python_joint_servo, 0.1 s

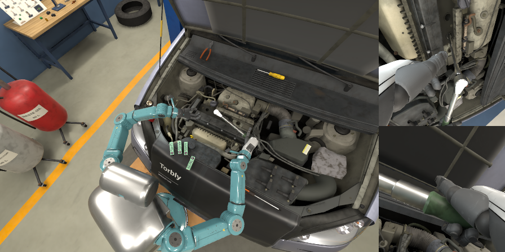R joints 76 32 -53 81 9 -39 71, 783 -184 1008, 69 29 -67, 72 -19 66, 0, tips 67 95 79, 21 32 70, 5 33 60. L joints 87 49 -59 103 -102 42 0, 663 125 1111, 63 -73 27, -25 15 96, 0, tips 64 -96 80, 23 -80 105, 5 -84 111. Torso joints 206. Base. Camera 247 -279 2006, 30 37 -88, 70 -71 -7
right.servo_j([1.320, 0.556, -0.919, 1.421, 0.157, -0.685, 1.243])
right.gripper.move(0.000)
right.move_thumb(0.067, 0.095, 0.079)
right.move_index(0.021, 0.032, 0.070)
right.move_middle(0.005, 0.033, 0.060)
left.servo_j([1.521, 0.854, -1.022, 1.789, -1.775, 0.736, 0.005])
left.gripper.move(0.000)
left.move_thumb(0.064, -0.096, 0.080)
left.move_index(0.023, -0.080, 0.105)
left.move_middle(0.005, -0.084, 0.111)
torso.move(0.206)
base.move(0.000, 0.000, 0.000)

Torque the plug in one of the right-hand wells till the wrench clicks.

right.servo_j([1.381, 0.569, -0.952, 1.416, 0.322, -0.746, 1.184])
right.move_thumb(0.064, 0.096, 0.080)
right.move_index(0.022, 0.035, 0.063)
right.move_middle(0.005, 0.039, 0.055)
left.servo_j([1.521, 0.856, -1.022, 1.793, -1.776, 0.736, 0.007])
left.move_thumb(0.064, -0.095, 0.080)
left.move_index(0.023, -0.081, 0.105)
